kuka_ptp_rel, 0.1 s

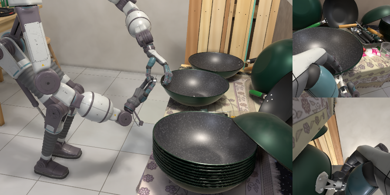R joints 37 9 -37 58 -9 77 -100, 612 43 636, 62 6 78, -17 98 6, 32, tips 21 29 153, 28 83 155, 6 80 155. L joints 72 50 -79 112 27 -37 91, 622 46 652, -9 -58 -81, -99 1 11, 69, tips 27 -29 153, 30 -116 155, 5 -122 154. Torso joints 395. Base. Camera 923 -1478 1347, -20 87 -46, 97 23 2

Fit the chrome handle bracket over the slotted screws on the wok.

R: GRIP(34.0)
R: SET_thumb({thumb_x -0.1, thumb_y 0.9, thumb_z 0.0})
L: GRIP(53.3)
L: SET_index({index_x -0.1, index_y 1.6, index_z 0.7})
L: SET_middle({middle_x 1.3, middle_y 0.1, middle_z 0.7})
